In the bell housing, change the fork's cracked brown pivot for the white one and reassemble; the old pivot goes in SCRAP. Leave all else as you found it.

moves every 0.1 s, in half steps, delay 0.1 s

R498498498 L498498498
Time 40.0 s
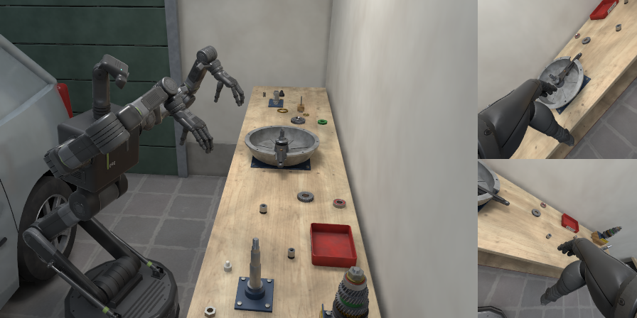C526 R461648595500600500591500459096t515488623i521606624m504606625r487607622l472604602e404610533 L487644704500600500409500541096t515512623i521394624m504394625r487393622l472396602e430654750

hold
Li501500500r500511501l500502501
Li502500500m501500500r500542494l502524507
Lm502500500r502564467l506554496
Li502500500r503552448l507562468
Lr502525456l504538454
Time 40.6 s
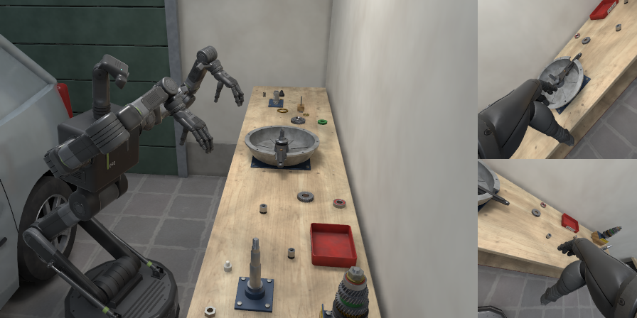C526 R461648594500600500591500459096t515488623i521606624m504606625r487607622l472604602e404610533 L487644704500600500409500541096t515512623i523395624m505394625r488449604l476436606e430654750

Ll502512462
Lr500500495l500500484
Lr500499495l501500494
hold
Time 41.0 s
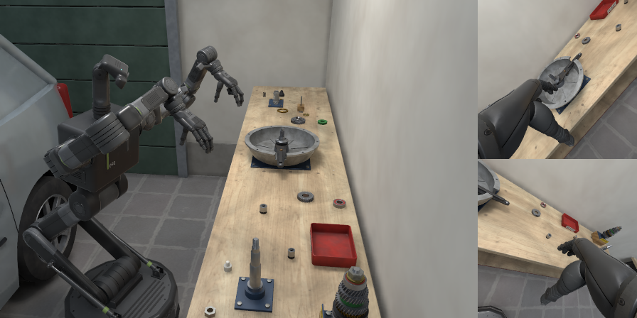C526 R461648595500600500591500459096t515488623i521606624m504606625r487607622l472604602e404610533 L487644704500600500409500541096t515512623i524395624m506394625r490461570l479461562e430654750

Ri501500500r500489501l500498501
Ri502500500m501500500r500458494l502476507
Rm502500500r502436467l506446496
Rm502500500r503448447l507438468
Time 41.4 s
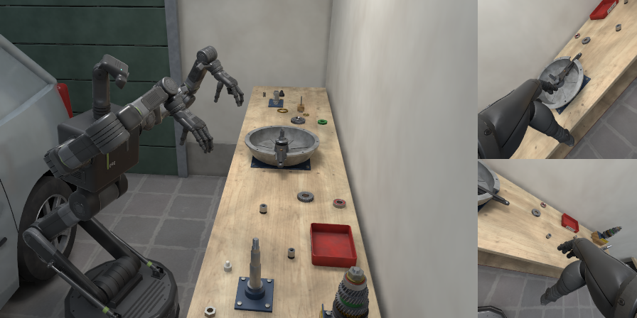C526 R461648595500600500591500459096t515488623i522605624m504606625r487591622l472598605e404610533 L487644704500600500409500541096t515512623i524395624m506394625r490460567l479461559e430654750

Ri501500500r502476456l504462454
Rl502488462
Rl500500484
Rr500501495l501500494
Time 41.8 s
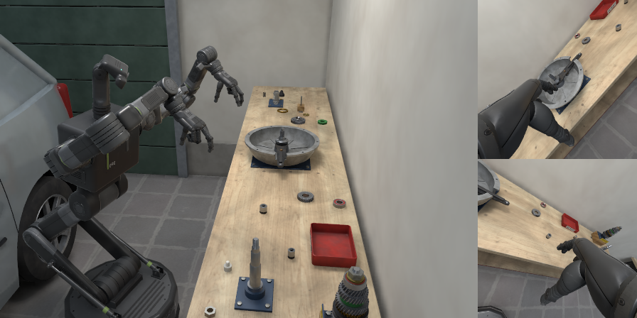C526 R461648595500600500591500459096t515488623i524605624m506606625r490540571l478539565e404610533 L487644704500600500409500541096t515512623i524395624m506394625r490460567l479461559e430654750

Rr500500498 B503503502
Rr500500498 B511510507
Rr500500498 B522519515
Rr500500498 B533528522
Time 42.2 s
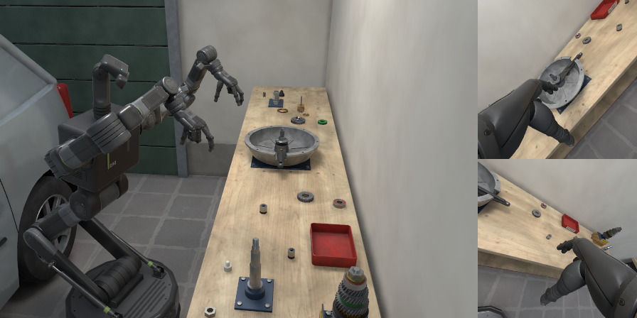C526 R462647596500600500592500460096t515488623i524605624m506606625r490540568l479539560e407610534 L487643705500600500408500540096t515512623i524395624m506394625r490460567l479461559e431654751

B541535526
B545539528
B546540530
B544539530
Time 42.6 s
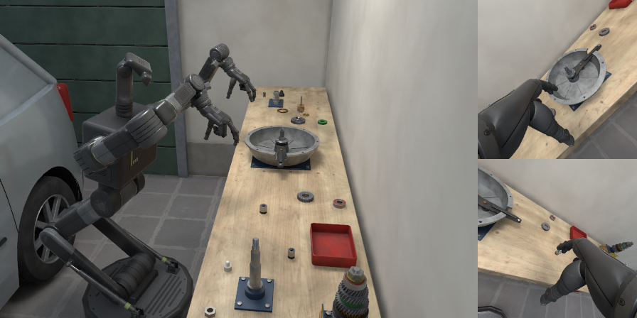C526 R490648613499600500595500468096t515488623i524605624m506606625r490540566l479539559e443610548 L505644724500600500405500532096t515512623i524395624m506394625r490460567l479461559e446654766

B539534527
B532528521
B523520515
B511510508
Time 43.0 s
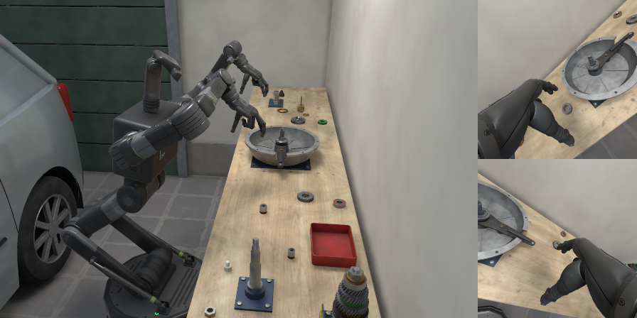C526 R511648629499600500597501475096t515488623i524605624m506606625r490540566l479539559e466610559 L518644741500600499403500525096t515512623i524395624m506394625r490460567l479461559e455654778

hold
hold
hold
hold
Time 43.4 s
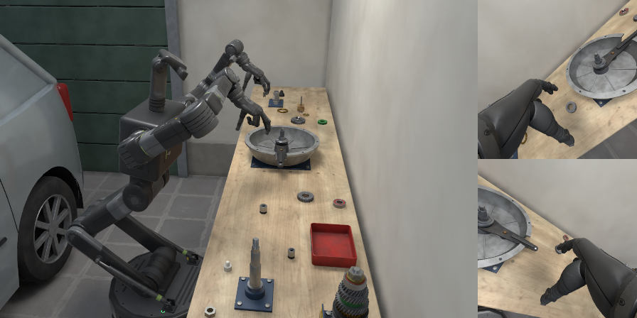C526 R512647630500600500597500476096t515488623i524605624m506606625r490540566l479539559e467610560 L518643742500600500403500524096t515512623i524395624m506394625r490460567l479461559e455654778

hold
hold
hold
hold
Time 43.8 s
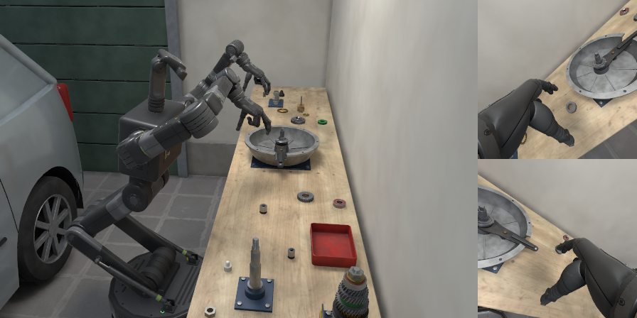C526 R513648631499600500597500476096t515488623i524605624m506606625r490540566l479539559e468610560 L519644743500600499403500524096t515512623i524395624m506394625r490460567l479461559e455654778

Rt500503501i500494501m500497500 L502500486t500497501i500506501m500503500
Rt500509501i500488501m500491500 L511504472t500491501i500508501m500509500
Rt500512501i500486501m500488500 L523508455500498500500t500489501i500507501m500511500
Rt500512500i500488500m500488500 L530510436t500494500i500505500m500505500
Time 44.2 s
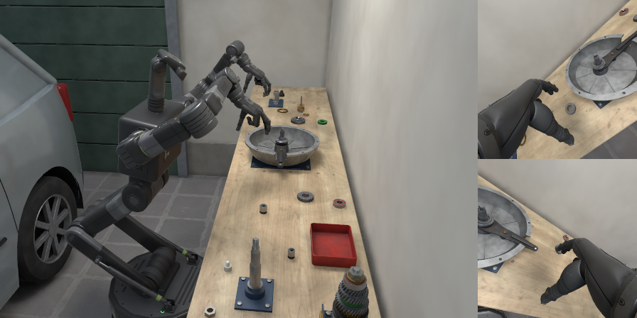C526 R512648631500600500597500476095t515491624i524599625m506603625r490540566l479539559e467610560 L520645740500600500403500524096t515509624i524400625m506397625r490460567l479461559e455653778

Rt500511500i500496500m500489500 L540514417t500499500i500501500
R498498498t500505500i500496500m500495500 L545518406500498500500t500490501i500506500m500505500r500500498l500500499
Ri500501500m501500500 L548520399t500499500i500501500m500502500r500500499l500500501
Rt500509500i500495500m500497500r500501499 L548520397500498498500l500500501
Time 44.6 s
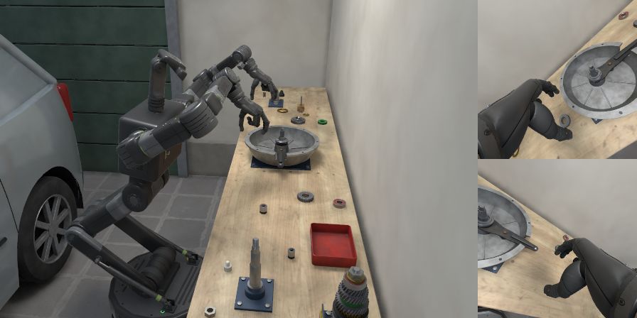C526 R512648631500600500597500476069t515505624i524589626m506589625r490540566l479539559e468610560 L528648724499600500403499523082t515501625i524405626m506404625r490460566l479461559e456638777

Rt500502500i500499500m500497500r500501500 L548520399r500500501l500500501
Rt500510500i500496500m500494500r500500499 L548520399498498498500t500502500e550422444
Rt500497500i500501500m500499500r500500501 L547520404498496498500e555434439
L542524412e553448439
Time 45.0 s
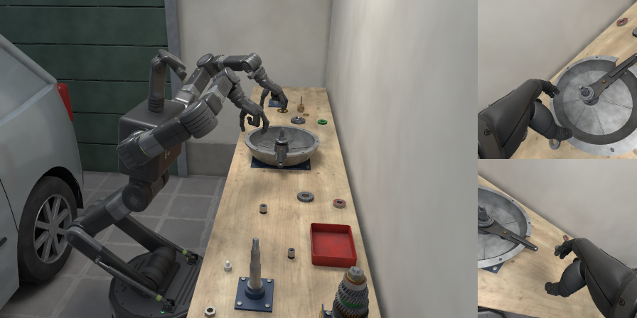C526 R513648631500600500597500476061t515510624i524586626m506586625r490540566l479539559e468610561 L539653703499600501402499521081t515501624i524406626m506405625r490460566l478461560e463617766

L532532434e543468453
Rm500501500 L519544455e533490472
L509556477e523506489
Rr500500499 L501562490e518514498
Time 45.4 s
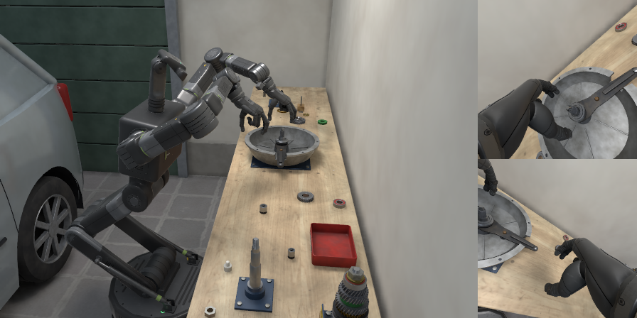C526 R513648631500600500597500476064t515507624i524586626m506586625r490540567l479539559e468610561 L546662688499600500402499520081t515501625i524406626m506405625r490460566l478461560e474610755

L500552498e512516503
L498534498e508512503
L498516498
hold
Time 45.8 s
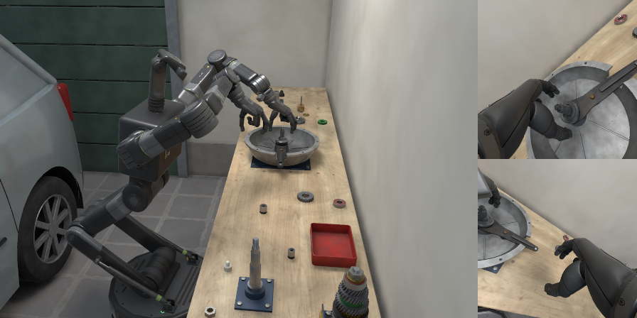C526 R513648631500600500597500476065t515507624i524587626m506587625r490540566l479539559e468610561 L546672688500600500402500520081t515501625i524406626m506405625r490460566l478461560e476612756

hold
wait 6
R496496497 L496496497
hold
L496496498
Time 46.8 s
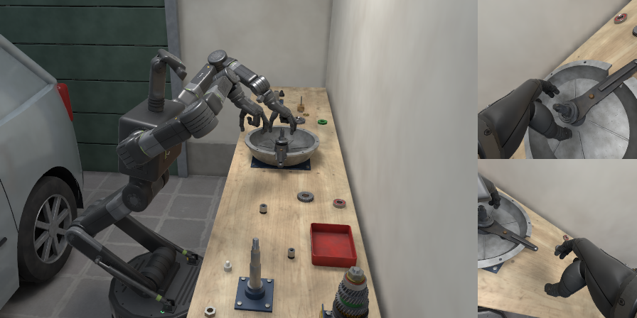C526 R512648631500600500597500476065t515507624i524587626m506587625r490540566l479539559e468610560 L546672688500600500402500520081t515501625i524406626m506405625r490460566l478461560e476612756

R496498498
L498496498
L498498498
L498508498
L498522496
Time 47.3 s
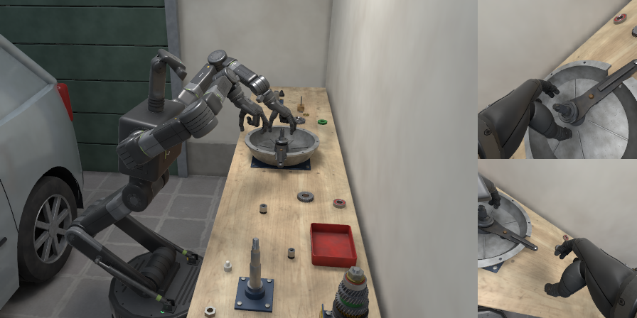C526 R512648631500600500597500476065t515507624i524587626m506587625r490540566l479539559e467610560 L546672688500600500402500520081t515501625i524406626m506405625r490460566l478461560e476612756

L500532496
L500536498
L498534498
L496528498
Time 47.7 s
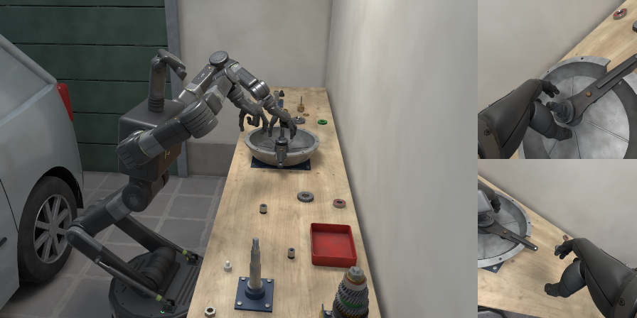C526 R512648631500600500597500476065t515507624i524587626m506587625r490540566l479539559e467610560 L546679687500600500402500520081t515501625i524406626m506405625r490460566l478461560e477614755

L498516498
L498504498
hold
hold
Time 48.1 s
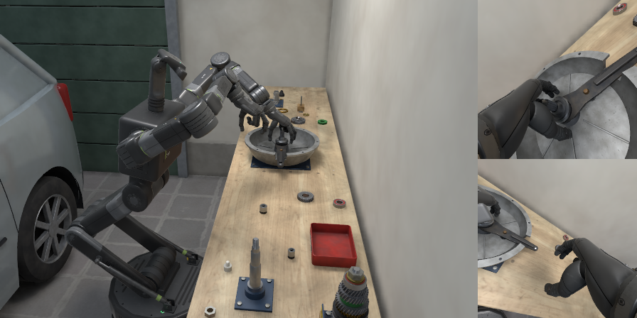C526 R512648631500600500597500476065t515507624i524587626m506587625r490540566l479539559e467610560 L546683687500600500402500520081t515501625i524406626m506405625r490460566l478461560e478615755

Lt500498500i500502500m500502500
Lt500493500i500507500m500508500
Lt500489500i500511500m500512500
Lt500489500i500511500m500512500
Lt500489500i500511500m500512500
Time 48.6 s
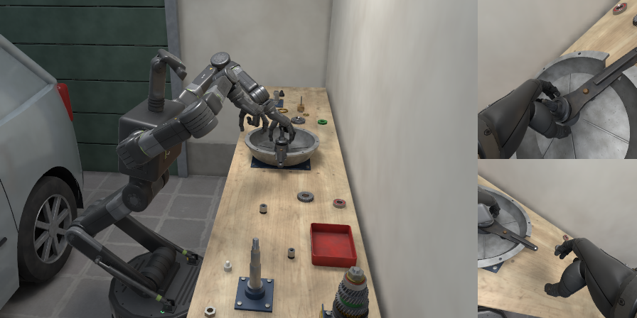C526 R512648631500600500597500476065t515507624i524587626m506587625r490540566l479539559e467610560 L546683687500600500402500520065t515493625i524414626m506414625r490460566l478461560e478615755

Lt500490500i500511500m501499500
Lt500490500i500499500
Lt500495500i499503500m500505499r500500499l500500499
Lt502483497i498510499m500513498r500500497l501500498
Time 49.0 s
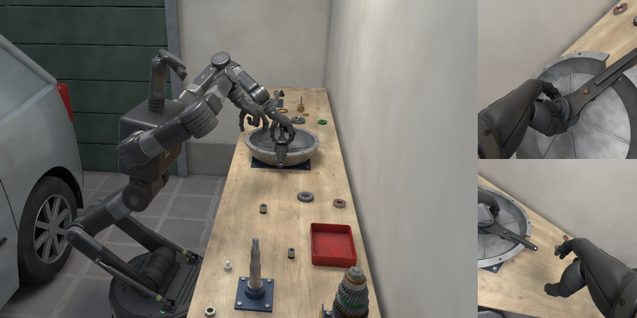C526 R512648631500600500597500476065t515507624i524587626m506587625r490540566l479539559e467610560 L546683687500600500402500520054t515485625i524418626m507415626r490460566l478461560e478615755

Lt503471493i498520497m499520496l501500497
L498496498t503469491i498520496m500519495r500500497
L498486498t503466490i498523495m500522494r500500497l501499497
L498472500502498498500i498522496r500500497
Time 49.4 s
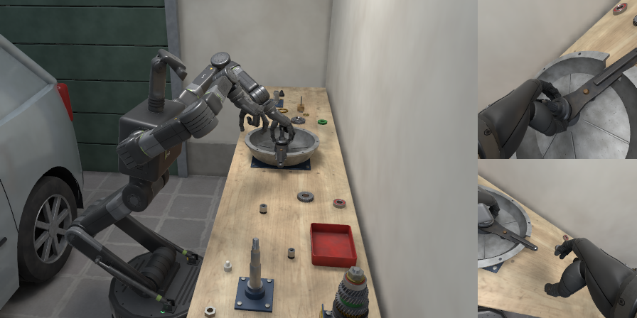C526 R512648631500600500597500476065t515507624i524587626m506587625r490540566l479539559e467610560 L546683687500600500402500520050t515483624i524420625m506418625r490460563l479461557e478615755

L498452500r500500497l501499498
L496438498m499520495r500500497l500500498
L496432498500500500500
L498430500i498520496r500499497l500500498
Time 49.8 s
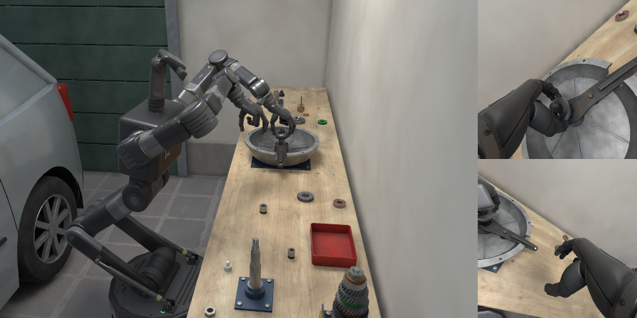C526 R512647631500600500597500476065t515507624i524587626m506587625r490540566l479539559e467610560 L546673687501600500402501519050t515485625i524421625m506419625r490460559l479460554e476612755

L500432502
L502434504
L511446521500496500500t503464489r500499499l500499499
R498498500 L523460543500492500500
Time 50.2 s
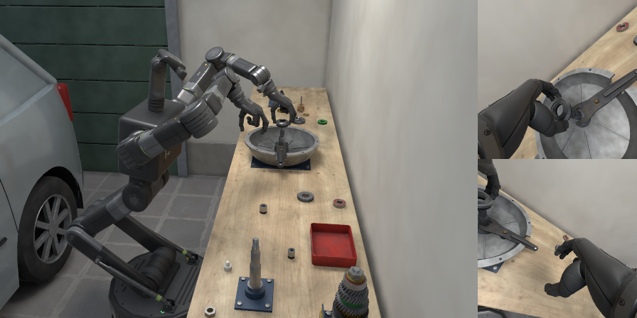C526 R512648631500600500597500476065t515507624i524587626m506587625r490540566l479539559e467610560 L547660688500600500402500519050t515485625i524421625m506419625r490459557l479460552e473608755

R505500507500498500500 L536478568500486500500e496520517
R516504518 L545492585500484500500r499499499l500499499
R534512534500496500500 L552500596500482500500
R548516549500492500500 L552500596500482500500
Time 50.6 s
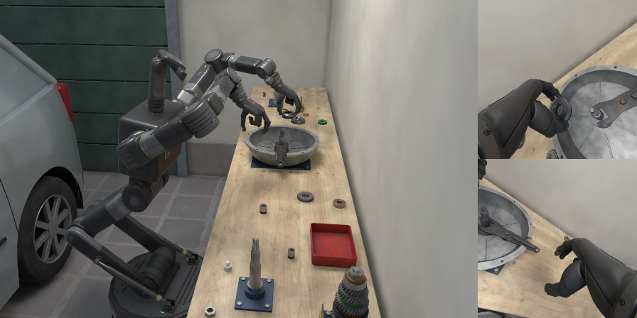C526 R515648633499600500597501477065t515507624i524587626m506587625r490540566l479539559e469610562 L556656704500600500400500509050t515485624i524421625m506419625r490458556l478459551e472612758

R562522561500490498500 L552502596502480500500
R569524572502488498500 L552500596502480498500
R574526576502488498500 L552498596502482498500
R573530574502488498500 L550498595502482500500
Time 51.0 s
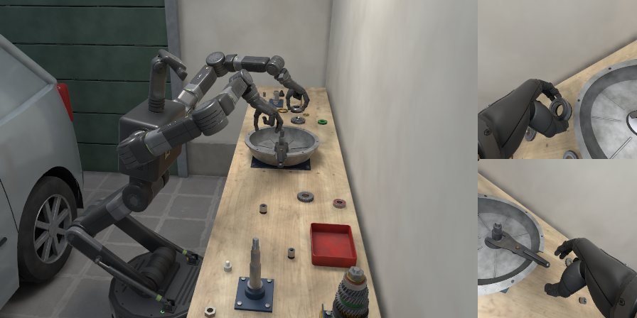C526 R529654647499600500599501485065t515507624i524587626m506587625r490540566l479539559e475614575 L568657725500600500400500495050t515485624i524421625m506419625r490458556l478458551e473615760

R562540563500490498500 L550498595502482500500
R548552549500492498500 L550500595502480498500
R530564531 L549506591500480498500
R514572514502498498500 L547514585500482498500
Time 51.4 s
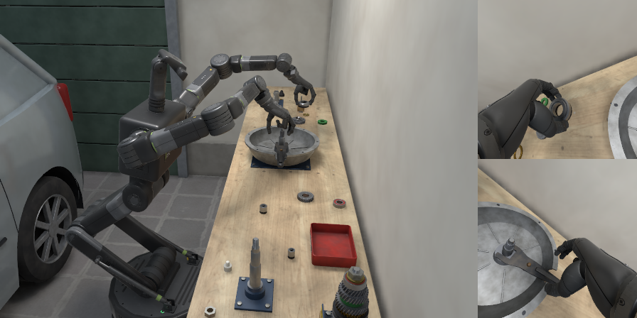C526 R542664660499600499600501491065t515507624i524587626m506587625r490540566l479539559e480621590 L579659746500600500402500481050t515485624i524421625m506419625r490458556l478458551e477617757

R502572504 L534534564502486498500
R498572498 L521554544
R496560497e512540497 L511572523
R496548498e512546497 L503582508500498500500
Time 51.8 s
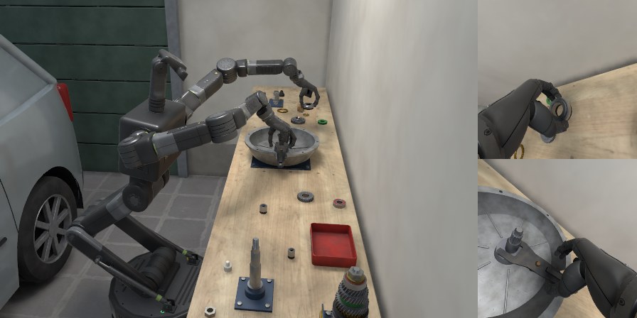C526 R543679661500600500600500492065t515507624i524587626m506587625r490540566l479539559e483629591 L587668758500600500404500473050t515485624i524421625m506419625r490458556l478458551e484622755

R498538498e510540503 L498588498
R498530498 L496586497
R498514498 L496578498
L496570498
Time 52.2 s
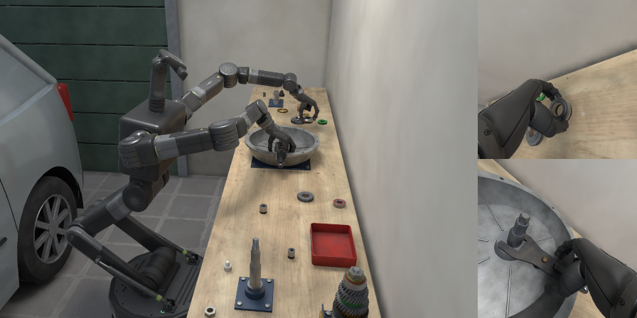C526 R543687661500600500600500492065t515507624i524587626m506587625r490540566l479539559e485636590 L587687759500600500404500472050t515485624i524421625m506419625r490458556l478458551e485628756

L496550498
L496534497
L498518496
L498512498
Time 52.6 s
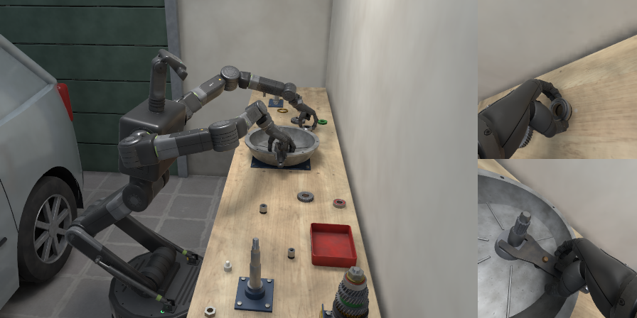C526 R543688661500600500600500492065t515507624i524587626m506587625r490540566l479539559e485637590 L587698759500600500404500472050t515485624i524421625m506419625r490458556l478458551e486632757

L498504498
R498498498 L496500498
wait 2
Rt500502500i500499500m500498500 Lt503471493i498516497m500515496r500499500
Rt500508500i500493500m500492500 Lt501489499i499506500m500506499
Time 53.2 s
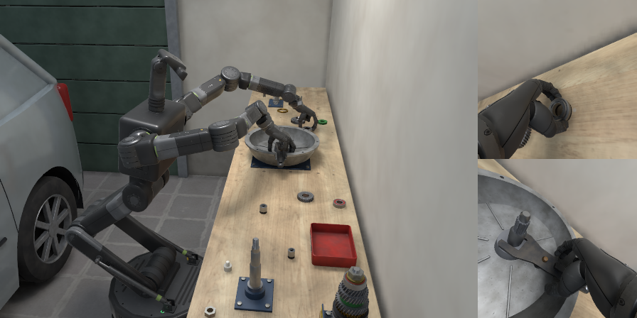C526 R543688661500600500600500492064t515507624i524586626m506586625r490540566l479539559e485637590 L587699759500600500404500472050t515485624i524421625m506419625r490458556l478458551e487632757

Rt500512500i500489500m500488500 Lt500501500i500499500m500499500r500501500
Rt500511500i500489500m500488500 Lt500501500r500501500
Rt500510500i500488500m500488500 Lt500501500i500498500m500498500
Rt500510500i500497500m500491500 Lt500501500i500498500m500498500
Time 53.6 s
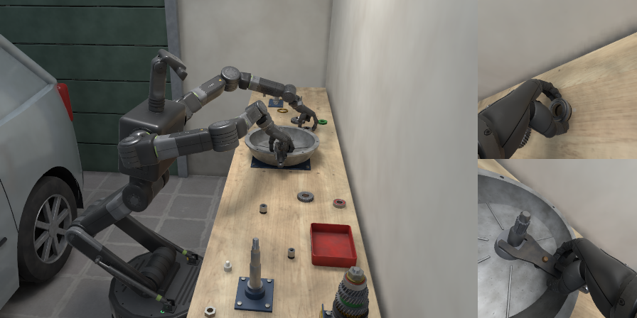C526 R543688661500600500600500492042t515518625i524576626m506575626r490540566l479539559e485637590 L587700759500600500404500472054t515487624i525420625m506418625r490459556l478458551e487632757

Rt500509500i500501500m500502500 Lt500505500i500495500m500495500r500500501l500500501
Rt500504499i500494499m500496498 L496496498t500507500i500494500m500494500r500501502l500501504
Rt502521493i499483496m499486494r500500498l500501498 Lt500505500i499496500m500496500r500501506l500501503
Rt504536484i497474492m499476490r500500497l500500497 Lt500502500m500501500r500501505l501502505
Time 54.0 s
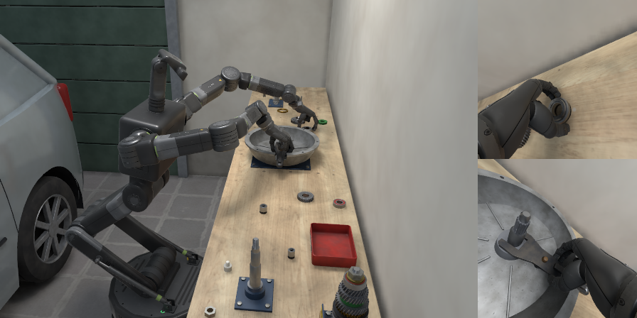C526 R543688661500600500600500492035t515524625i524575626m506573626r490540566l479539559e485637590 L587700759500600500404500472064t515493624i524414626m506412625r490459558l478459553e487632757

Rt505542480i497472491m499475490l501500497 L498494498t500499500l501500503
R494486499t505544479i497472491m499475490r500500497l501501498 L498482498r500500502l500500503
R494476499r500500497l501501498 L496468498r500500502l500500502
R496464500l500500498 L496446498r500500502
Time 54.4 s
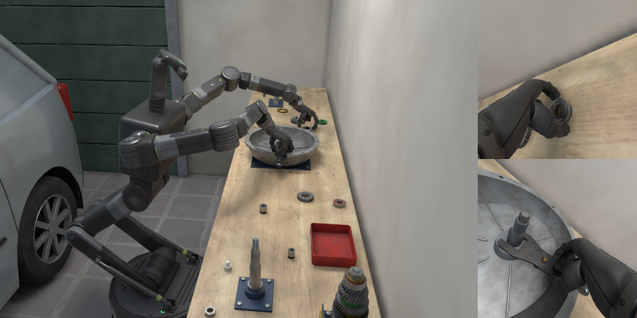C526 R543687661500600500600500492032t516525624i524573625m506570625r490540562l479540556e485636590 L587698759500600500404500472064t515493624i524414626m506414625r490460563l478460557e487632757

R496458500r500500497l500500498 L494424499r500500502
R496446498 L496402497r500500502l501500501
R497438494m500477490r500501497l500501498 L496392497r500500502
R498436480 L495388491
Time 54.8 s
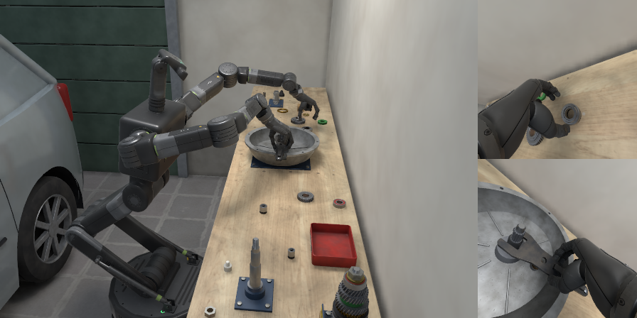C526 R543679661500600500600500492032t516524624i524572626m505569625r490540559l479540553e484633590 L587682759500600500404500472064t515492624i524414626m506414625r490460565l479460559e485628757

R495446460 L492392481l500501501
R492464431i496474491r500501498l500501499 L479414458502506500500
R487478409 L465438432502512500500
R477484396 L455466413500514500500
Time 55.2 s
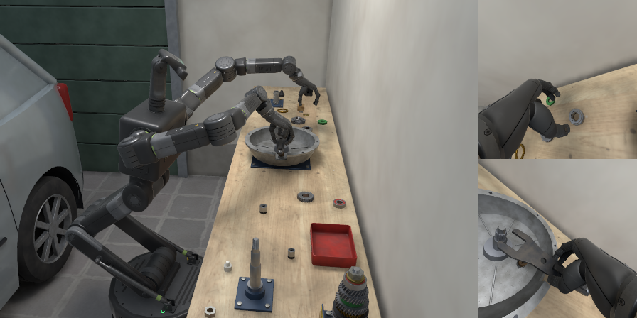C526 R542670651500600500600500492032t516524624i524572626m506569625r490541557l478541552e482628583 L584662753500600501403500475064t515492624i524414626m506414625r490460566l479461560e483620755

R465482395r499501499l500501499 L452484403498514500500
R457478398 L449496399500516500500
R452476403 L451496397500516500500
R450474403500498500500 L451496395500516500500e492490499
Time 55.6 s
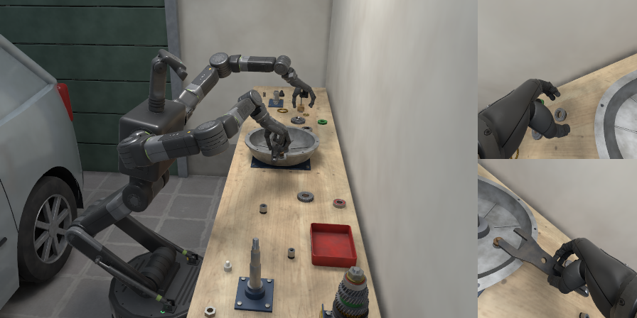C526 R535667629500600500600500492032t516524624i523572626m505569625r490542556l478542551e477627561 L575659733501600501401501486064t515492624i524414626m506414625r490460566l478461560e476616757

R450474403 L451494395498516500500e497488494
R455476411 L449494395498516500500e499484490
R461478426 L449494397500514502500e502478484
R469484447 L451496399500514502500
